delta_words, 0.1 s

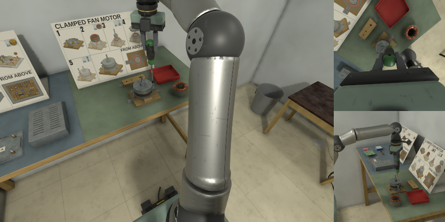R -65 305 615, -1 100 0, 98 1 -19, 32. Base. Camera 540, 0 74 68, 100 0 0

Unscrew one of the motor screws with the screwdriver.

R up 6 cw 7 close 8 B500500500
